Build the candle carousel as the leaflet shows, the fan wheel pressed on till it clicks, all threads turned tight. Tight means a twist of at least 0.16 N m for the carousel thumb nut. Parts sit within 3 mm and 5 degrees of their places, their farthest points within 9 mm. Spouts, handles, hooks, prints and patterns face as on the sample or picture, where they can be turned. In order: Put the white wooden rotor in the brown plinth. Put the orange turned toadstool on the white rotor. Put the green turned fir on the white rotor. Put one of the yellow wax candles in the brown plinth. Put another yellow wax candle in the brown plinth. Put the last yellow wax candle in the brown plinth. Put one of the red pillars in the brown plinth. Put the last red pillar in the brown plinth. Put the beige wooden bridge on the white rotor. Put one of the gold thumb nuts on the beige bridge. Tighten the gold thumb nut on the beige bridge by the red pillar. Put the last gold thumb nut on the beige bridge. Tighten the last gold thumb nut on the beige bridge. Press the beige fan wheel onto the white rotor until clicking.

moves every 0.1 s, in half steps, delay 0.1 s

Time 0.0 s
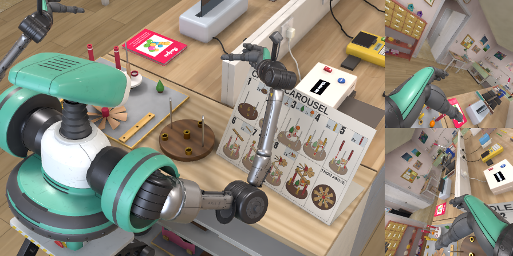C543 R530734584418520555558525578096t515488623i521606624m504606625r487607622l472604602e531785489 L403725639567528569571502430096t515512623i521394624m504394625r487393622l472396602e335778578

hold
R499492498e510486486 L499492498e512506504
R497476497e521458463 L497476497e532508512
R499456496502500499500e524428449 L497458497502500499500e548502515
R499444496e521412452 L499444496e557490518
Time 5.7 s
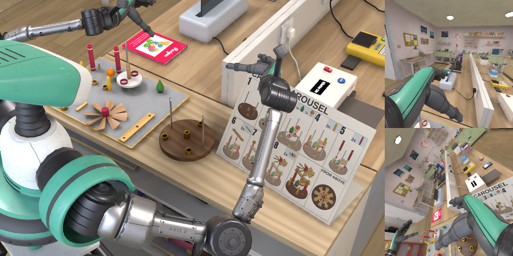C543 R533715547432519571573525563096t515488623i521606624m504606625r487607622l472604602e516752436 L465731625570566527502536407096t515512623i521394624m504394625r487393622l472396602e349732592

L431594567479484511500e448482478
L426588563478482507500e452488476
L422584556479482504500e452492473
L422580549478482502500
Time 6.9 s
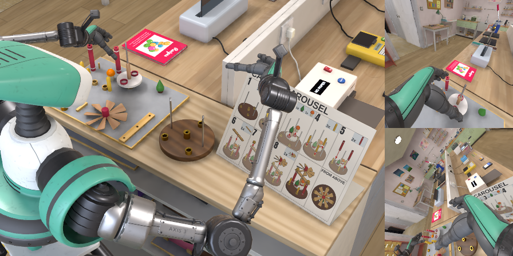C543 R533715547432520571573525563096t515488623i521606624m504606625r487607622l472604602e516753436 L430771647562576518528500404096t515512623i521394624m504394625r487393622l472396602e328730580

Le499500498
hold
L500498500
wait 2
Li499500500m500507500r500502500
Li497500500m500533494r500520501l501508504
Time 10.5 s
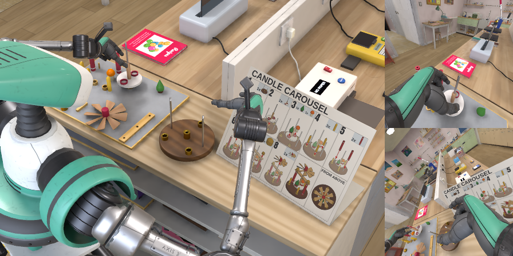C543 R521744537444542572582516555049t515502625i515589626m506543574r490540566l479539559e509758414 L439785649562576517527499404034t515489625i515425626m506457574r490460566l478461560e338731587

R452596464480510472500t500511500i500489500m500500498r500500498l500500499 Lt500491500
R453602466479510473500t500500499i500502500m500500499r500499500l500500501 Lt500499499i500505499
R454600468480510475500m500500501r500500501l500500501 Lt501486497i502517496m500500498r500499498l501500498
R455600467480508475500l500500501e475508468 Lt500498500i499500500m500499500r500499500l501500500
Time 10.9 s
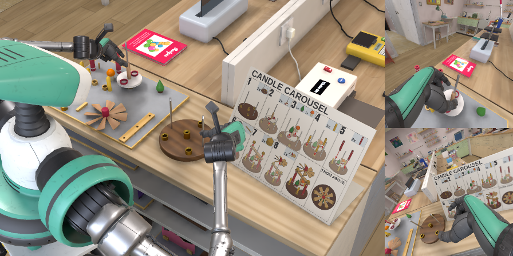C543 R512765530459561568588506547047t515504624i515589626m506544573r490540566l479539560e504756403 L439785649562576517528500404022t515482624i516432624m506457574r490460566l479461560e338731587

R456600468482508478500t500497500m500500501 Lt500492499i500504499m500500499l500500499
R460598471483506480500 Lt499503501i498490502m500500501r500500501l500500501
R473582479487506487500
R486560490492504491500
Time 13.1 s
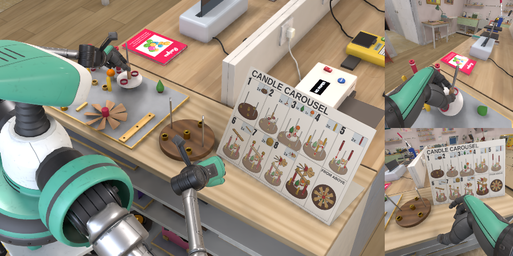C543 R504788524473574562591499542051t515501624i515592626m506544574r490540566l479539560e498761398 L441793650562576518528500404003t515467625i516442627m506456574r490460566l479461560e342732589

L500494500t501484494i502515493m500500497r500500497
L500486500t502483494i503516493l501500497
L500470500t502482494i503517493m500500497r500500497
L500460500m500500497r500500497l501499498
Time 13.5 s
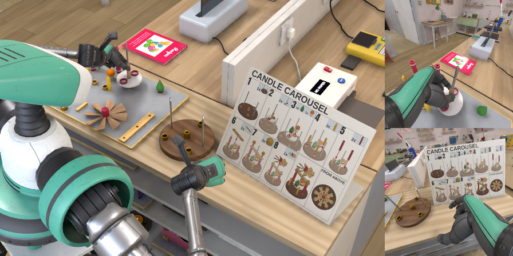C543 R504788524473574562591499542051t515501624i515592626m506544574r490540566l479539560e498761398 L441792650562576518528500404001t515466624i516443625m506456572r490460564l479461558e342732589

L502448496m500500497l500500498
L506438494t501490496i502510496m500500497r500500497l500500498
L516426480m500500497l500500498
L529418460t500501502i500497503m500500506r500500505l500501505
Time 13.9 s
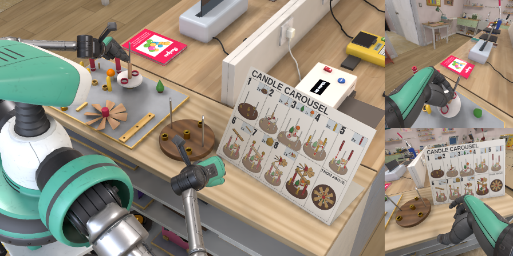C543 R504788524473574562591499542051t515501624i515592626m506544574r490540566l479539560e498761398 L441782649562576518528500404000t515459622i517449623m506456568r490460561l479460555e340731588

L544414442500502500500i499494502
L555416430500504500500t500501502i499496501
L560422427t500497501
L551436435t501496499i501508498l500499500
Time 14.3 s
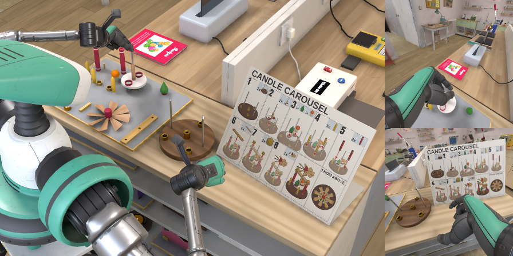C543 R504788524473574562591499542051t515501624i515592626m506544574r490540566l479539560e498761398 L450764638563576518527500404000t515460624i516443626m506456574r490460565l479461560e344729590

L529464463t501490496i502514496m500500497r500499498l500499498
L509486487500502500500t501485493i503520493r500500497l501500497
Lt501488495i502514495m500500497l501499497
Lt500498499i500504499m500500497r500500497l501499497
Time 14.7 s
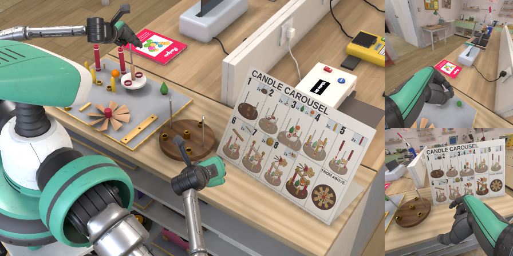C543 R504788524473574562591499542051t515501624i515592626m506544574r490540566l479539560e498761398 L455757631563576517526500403000t515458624i519449625m506456571r490460563l479461558e347728591

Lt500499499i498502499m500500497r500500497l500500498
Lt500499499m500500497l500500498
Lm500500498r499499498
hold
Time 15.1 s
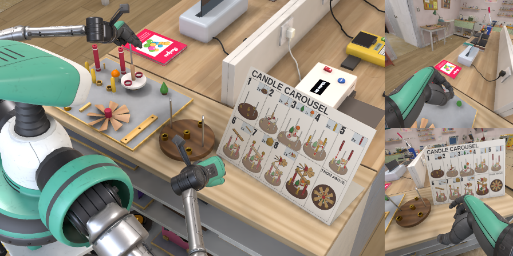C543 R504788524473574562591499542051t515501624i515592626m506544574r490540566l479539560e498761398 L455757631563576517526500403000t515460624i517448625m506456568r491460560l479460555e347728591

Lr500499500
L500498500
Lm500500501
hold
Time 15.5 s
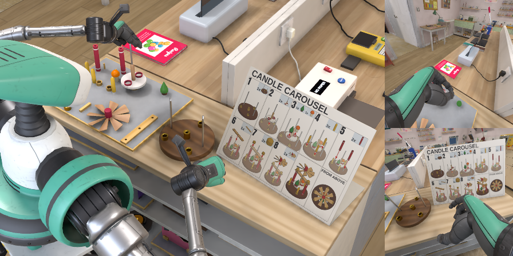C543 R504788524473574562591499542051t515501624i515592626m506544574r490540566l479539560e498761398 L455757631563576517526500403000t515460624i517448625m506456567r490459560l479460554e347728591

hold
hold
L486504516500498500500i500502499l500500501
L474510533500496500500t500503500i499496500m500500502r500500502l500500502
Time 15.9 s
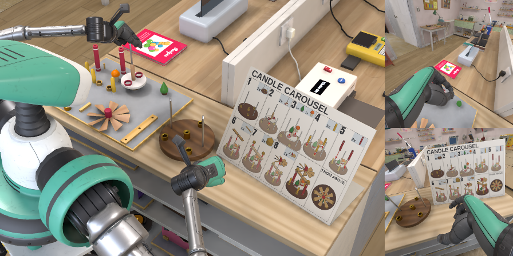C543 R504788524473574562591499542051t515501624i515592626m506544574r490540566l479539560e498761398 L455757631563576517526500403000t515460624i517448625m506456568r490459560l479460554e346728591

L459520552500490500500t500513501i498485501m500500504l500500503
L455526556500488500500t500519501i498479501m500500505l500500503
L456534554500488500500m500500502r499500502
L466538543500490500500m500500502l500500502
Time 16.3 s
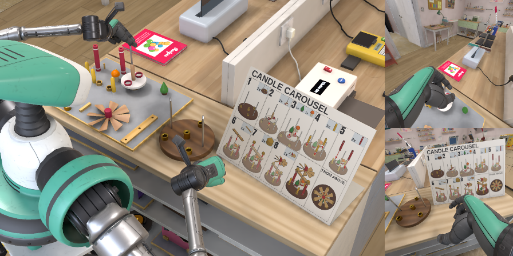C543 R504788524473574562591499542051t515501624i515592626m506544574r490540566l479539560e498761398 L447761641561576521532500405014t515474625i515432626m506456573r490459562l478460557e342729589

L476546529500490500500r500500502
L487554517500492500500r500500502
L494572509l501501501
L498586501
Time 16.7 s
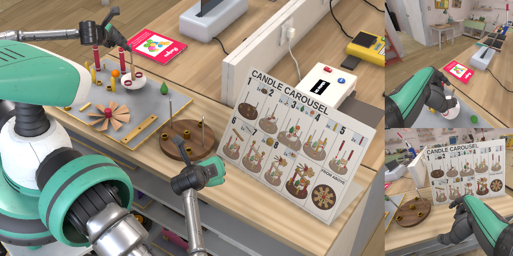C543 R504788524473574562591499542051t515501624i515592626m506544574r490540566l479539560e498761398 L443771647560576524538500407023t515479625i515427626m506456574r490459565l478460559e342730589

L499578498r500501501
L500556500
L500528500
hold
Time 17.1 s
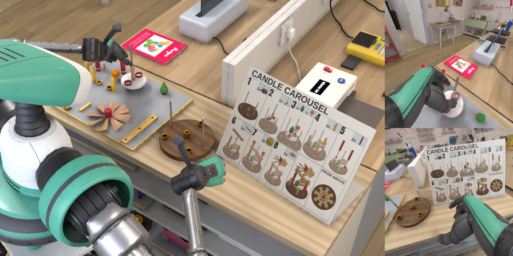C543 R504788524473574562591499542051t515501624i515592626m506544574r490540566l479539560e498761398 L443785647560576524538500407023t515480625i515427626m506456574r490460566l479461560e343732589

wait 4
L500498500
hold
hold
L504512502t500494500i500507500
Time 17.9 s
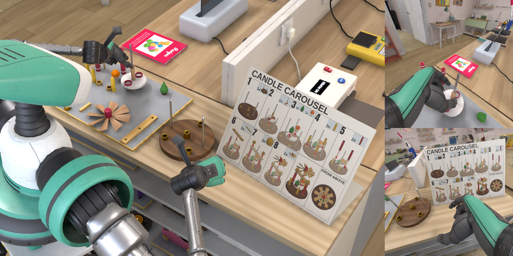C543 R504788524473574562591499542051t515501624i515592626m506544574r490540566l479539560e498761398 L443786647560576524538500407023t515480625i515427626m506456574r490460566l479461560e343732589

L508526502
L509534504t500494500i500508500
L509532504t500495500i500508500
L507524503t500495500i501507500
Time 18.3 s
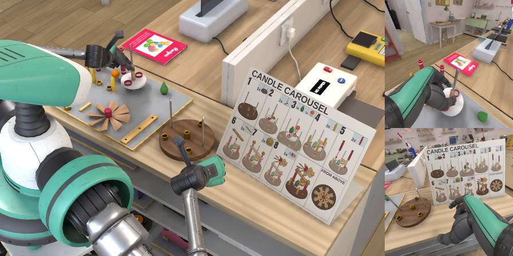C543 R504788524473574562591499542051t515501624i515592626m506544574r490540566l479539560e498761398 L445791648560576524537500407012t515473625i515435626m506456574r490460566l479461560e346734591

L504516502t500495500i501508500
Lt500495500i501508500
L502502499t500495500i501507500
Lt500499500i501505499
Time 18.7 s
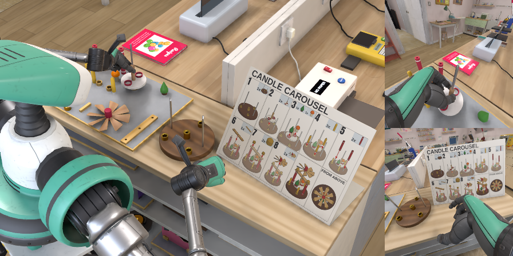C543 R504788524473574562591499542051t515501624i515592626m506544574r490540566l479539560e498761398 L445793648560576524538500407004t515468625i516442627m506456574r490460566l479461560e347735591

Lt501490497i502513495m500500499r500500499l500500499
Lt502480493i504521491m500500497r500500497l500500497
Lt503470488i504525488l501500497
Li504523488m500500497r500500497
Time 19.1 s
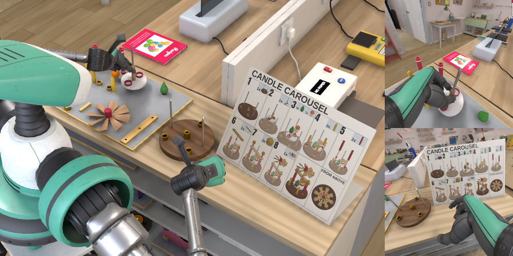C543 R504788524473574562591499542051t515501624i515592626m506544574r490540566l479539560e498761398 L445793648560576524538500407003t515470625i516447626m506456571r490460563l479461558e347735591

L500498500m500500497r500500497l501499497
L497492502t504473489m500500497
L498484504t504475490i504526487m500500497r500500497
L497476502m500500497r500499497l500500498
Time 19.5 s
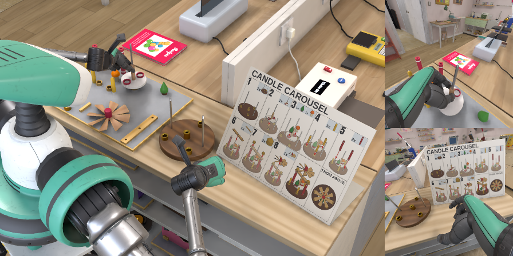C543 R504788524473574562591499542051t515501624i515592626m506544574r490540566l479539560e498761398 L445792648560576524538500407001t514466624i517444626m506456568r490460560l479460555e347734591

L498466501
L500458500m500500497r500499498l500500498
L500462500
L500478500t505476490m500500497r500499498l500499498
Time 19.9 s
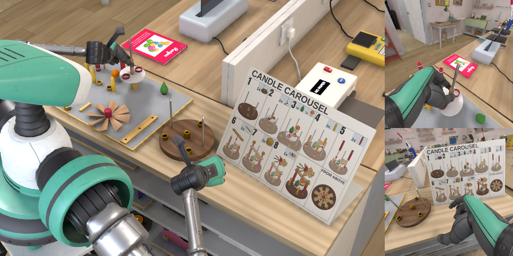C543 R504788524473574562591499542051t515501624i515592626m506544574r490540566l479539560e498761398 L445786649560576524538500407001t514466624i516444626m507456565r490459558l479460553e345733590

hold
hold
Lm500499499r499499499l500499499
hold
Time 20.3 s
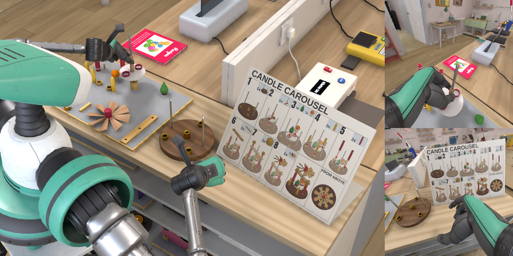C543 R504788524473574562591499542051t515501624i515592626m506544574r490540566l479539560e498761398 L445784649560576524538500407002t515467624i516444626m507456563r490458556l478459551e345733590

hold
L501482497
L503462493
L513438480500498500500
L525424465e511484507
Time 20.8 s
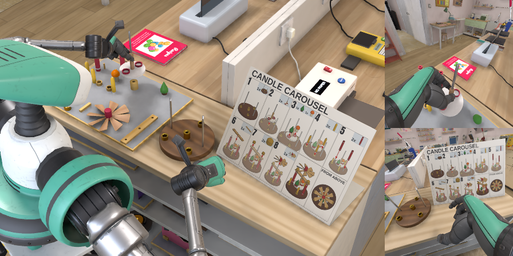C543 R504788524473574562591499542051t515501624i515592626m506544574r490540566l479539560e498761398 L446778647560576525538500408002t515467624i516444626m507455562r490458556l478458551e345732590

L540418447e521482511
L547420435
L550426429500498500500
L551426428
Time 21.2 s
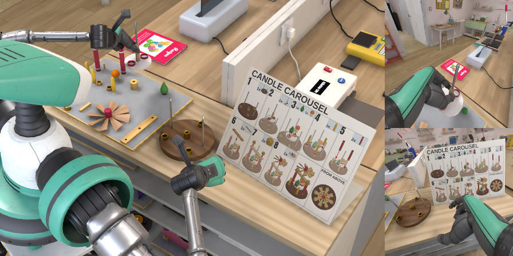C543 R504788524473574562591499542051t515501624i515592626m506544574r490540566l479539560e498761398 L454762635560576525539500408002t515467624i516444626m507455562r490458556l478458551e350729593

L554432424500498500500
L556440420500498500500
L561452417e579482517
L563466413500498500500e590480512
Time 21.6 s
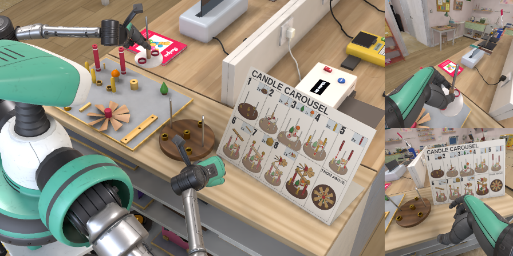C543 R504788524473574562591499542051t515501624i515592626m506544574r490540566l479539560e498761398 L464751621560576526540500409002t515467624i516444626m507455562r490458556l478458551e360727596

L564484410500498500500e594484507
L564500410499498498500e595492501
L562520411499498498500e598502495
L561534412500498500500e601512488
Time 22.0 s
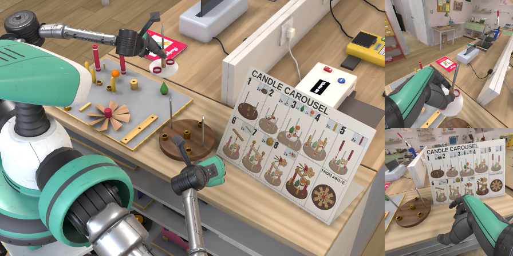C543 R504789524473574562591499542051t515501624i515592626m506544574r490540566l479539560e498761398 L477749604560575527542500409002t515467624i516444626m507455562r490458556l478458551e378724597

L560548415500498500500e598518483
L556558420e590520479
L547570432e575528477
L536582449500498500500e559536477
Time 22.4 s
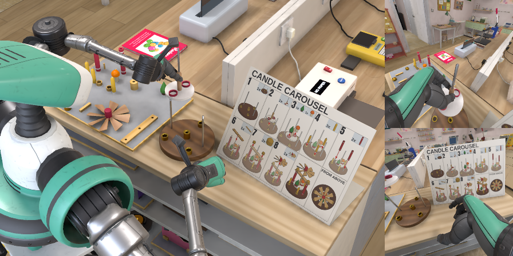C543 R505788524473574562591499542051t515501624i515592626m506544574r490540566l479539560e499761398 L490761585559575528543500410002t515467624i516444626m507455562r490458556l478458551e401729593

L520598471e534542483
L507604489e515544490
L499588498e502538496
L499562498e501528497
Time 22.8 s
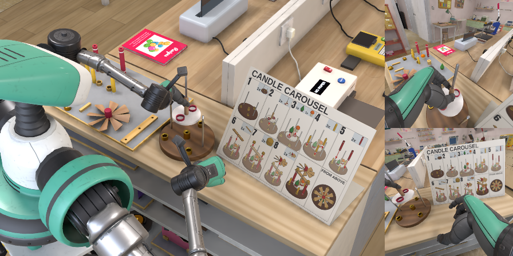C543 R504789524473574562591499542051t515501624i515592626m506544574r490540566l479539560e498761398 L492780582559576529544500410002t515467624i516444626m507455562r490458556l478458551e406737591

L500530500
hold
hold
hold
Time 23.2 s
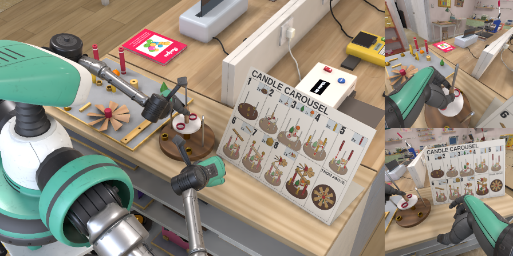C543 R504788524473574562591499542051t515501624i515592626m506544574r490540566l479539560e498761398 L492784582559576529544500410002t515467624i516444626m507455562r490458556l478458551e406739590

hold
L500500500t505476490r500499500
L499504498
L499512498
L500518500
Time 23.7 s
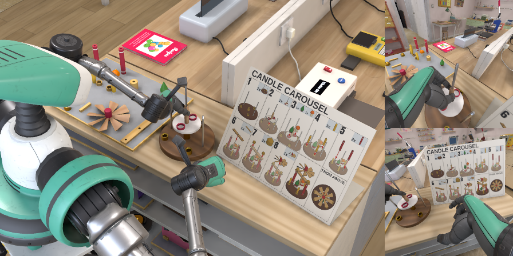C543 R504788524473574562591499542051t515501624i515592626m506544574r490540566l479539560e498761398 L492785581559576529544500410002t515467624i516444626m507455562r490457556l478458551e406739590

L500524500
L499526498
L499522498
L500518500
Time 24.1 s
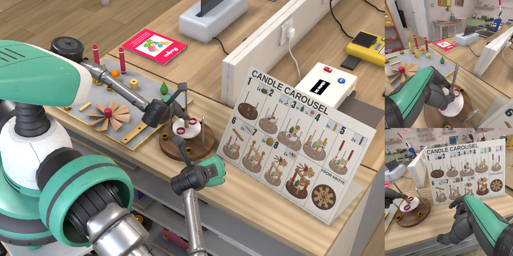C543 R504788524473574562591499542051t515501624i515592626m506544574r490540566l479539560e498761398 L492790582559576529544500410002t515467624i516444626m507455562r490457556l478458551e406741590

L500512500
hold
L500500500
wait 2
Lt502487496i502514495
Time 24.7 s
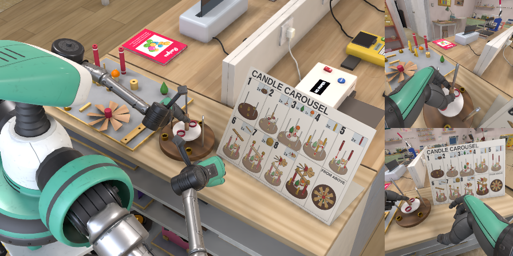C543 R504788524473574562591499542051t515501624i515592626m506544574r490540566l479539560e498761398 L492792582559576529544500410002t515467624i516444626m507455562r490457556l478458551e406743589

L499500498502500499500t499500500i500501500
Lt500501500i500499500
Lt500501500i500499500
Lt501502499i500498499
Lt501502500i500498500
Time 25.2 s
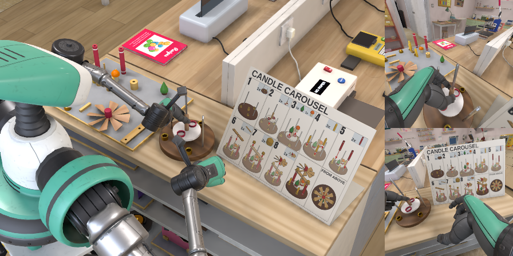C543 R504788524473574562591499542051t515501624i515592626m506544574r490540566l479539560e498761398 L492792581559575529544500410006t515469624i516442627m507455562r490457556l478458551e407743589

Lt501508500i499489499m500501504r500502504l500501503
Lt500513500i499485499r500501503
Lt499517500i499482499m500501508r500502507l501502506
Li500486500m500500505r500500504l501501503
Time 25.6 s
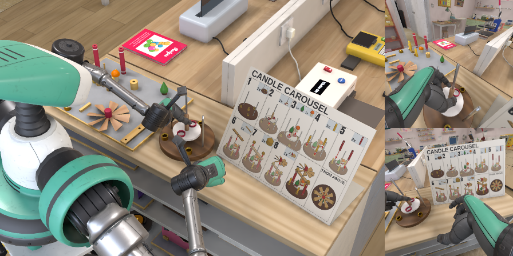C543 R504788524473574562591499542051t515501624i515592626m506544574r490540566l479539560e498761398 L492792581559575529544500410024t515481624i515428625m507456567r490458560l478460554e407743589

Lt500506500m500500506r500500504
Lm500500504r500500502l500500502
Lt500499501r500500502
Lr500500502
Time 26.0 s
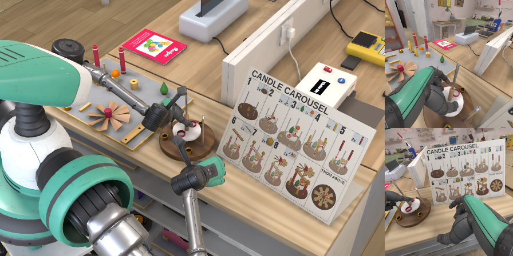C543 R504788524473574562591499542051t515501624i515592626m506544574r490540566l479539560e498761398 L492792582559575529544500410034t515487624i515420626m507456573r490459564l478460557e407743589

L488494496m500500501r500500502l500500502
L470486486r500501501e485490510
L449480480r500501501l501500501e475488513
L437478478498498501500e467488516
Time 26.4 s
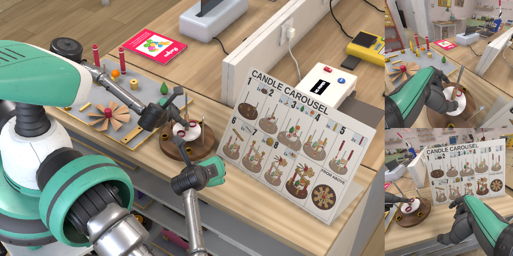C543 R504789524473574562591499542051t515501624i515592626m506544574r490540566l479539560e498761398 L489790580559575529544500410033t515487625i515420626m507456574r490459565l478461559e405742590

L429482495498496501500
L428488524499492503500
L429496556499490503500
L434504579498488504500e413486519
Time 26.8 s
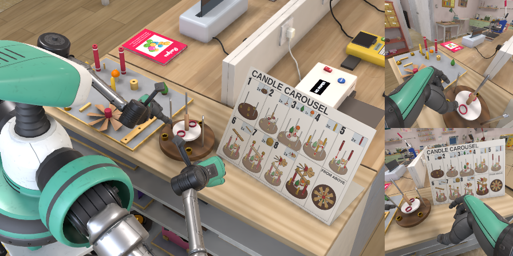C543 R504788524473574562591499542051t515501624i515592626m506544574r490540566l479539560e498761398 L473787583557576531548500412033t515487625i515420626m507456574r490460566l479460559e392740595

L437508592498486504500e412482515
L438508593498484504500e418484509
L440510592498484504500e422488504
L441508594498484504500e431488499
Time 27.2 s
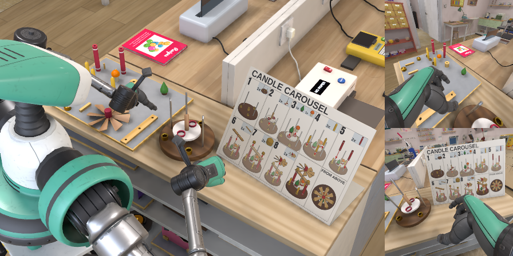C543 R504789524473574562591499542051t515501624i515592626m506544574r490540566l479539560e498761398 L460789602552578535556500417033t515487625i515420626m507456574r490460566l479460559e375737597

L442508596496482505500
L440508597496482505500
L441508594498482504500
L441510594498482504500
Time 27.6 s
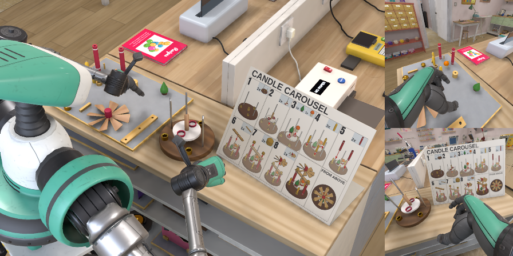C543 R504788524473574562591499542051t515501624i515592626m506544574r490540566l479539560e498761398 L450791619546580538565499424033t515487625i515420626m507456574r490460566l479460559e365736596

L441508594498482504500
L441508594498484504500e467488492
L441508594498486504500
L441508594497486502500
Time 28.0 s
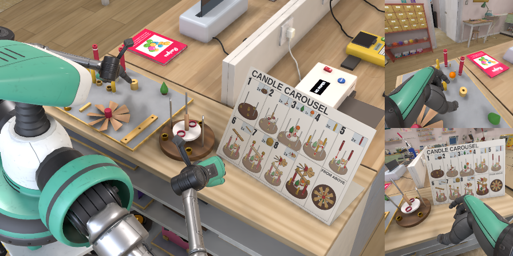C543 R504788524473574562591499542051t515501624i515592626m506544574r490540566l479539560e498761398 L437793638539582542573500432033t515487625i515420626m507456574r490460566l479460559e357734594

L447514588497486502500
L456524577498490501500
L474528556499494503500
L489524531501496502500
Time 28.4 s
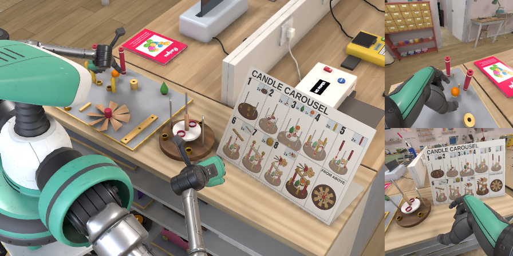C543 R504788524473574562591499542051t515501624i515592626m506544574r490540566l479539560e498761398 L427798656535583543578499438033t515487625i515420626m507456574r490460566l479460559e353734593

L499514510
hold
hold
hold
L504514502t500495500i500505500
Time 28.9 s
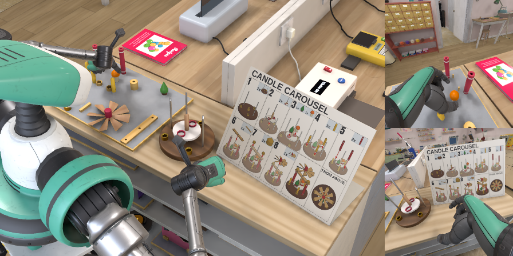C543 R504788524473574562591499542051t515501624i515592626m506544574r490540566l479539560e498761398 L427799657534583544579500439033t515487625i515420626m507456574r490460566l479460559e354735594

L508528505
L509536506i500505500
L508532505t500495500i500506500
L505524504t500495500i500506500
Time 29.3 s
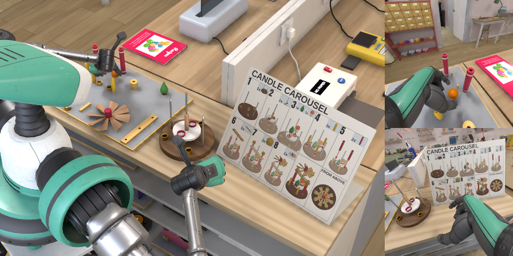C543 R504788524473574562591499542051t515501624i515592626m506544574r490540566l479539560e498761398 L428805658534583544579500439026t515482625i515425626m507456574r490460566l479460559e358737594

L504514502t500495500i500506500
L499506503t500495500i500506500
Lt500495500i500506500
Lt500494500i500506500
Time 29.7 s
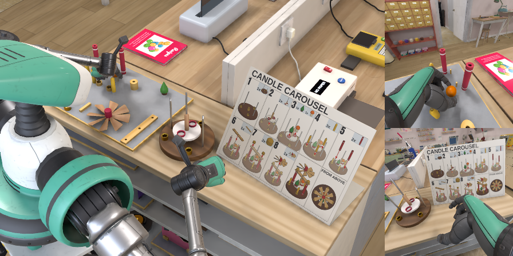C543 R504788524473574562591499542051t515501624i515592626m506544574r490540566l479539560e498761398 L429807659534583544579500439017t515476625i515432626m507456574r490460566l479460559e359738595

Lt500498499i500502499
Lt501493498i501507498m500500499r500500499
Lt501488496i502512496m500500497r500500497l500500497
Lt501484496i502515496
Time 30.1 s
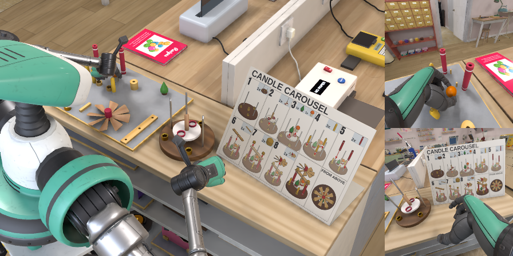C543 R504788524473574562591499542051t515501624i515592626m506544574r490540566l479539560e498761398 L428807659534583544579500439014t515474624i515434625m507456573r490460565l479460559e359738595

L500490500m500500497r500500497
L502472499m500500497r500500497l501499498
L505454497500506500500m500500497l501499498e485480498
L511442495498518501500m500500497r500500497l501499498
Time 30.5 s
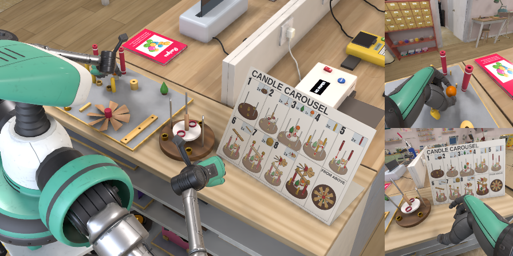C543 R504788524473574562591499542051t515501624i515592626m506544574r490540566l479539560e498761398 L429803659534583543578500438014t515474624i515434625m507456569r490460561l479460555e357736594

L525442491497528499500m500500497r500500497l500500498
L538450486500534500500
L550462483502538499500m500500497r500499497l500500498
L558472480500538500500
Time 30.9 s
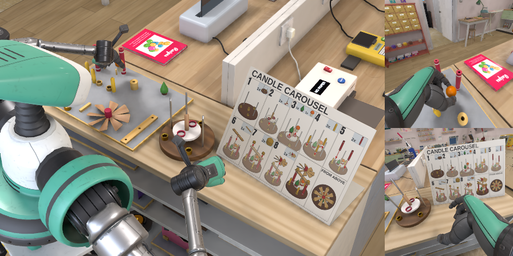C543 R504788524473574562591499542051t515501624i515592626m506544574r490540566l479539560e498761398 L435794656542584536565500424014t515474624i515434625m507456566r490460559l479460553e354733594

L558480480500538500500m500500497l500499498
L557486478500540500500
L554490480500540500500m500499498r499499499
L552494481499540498500
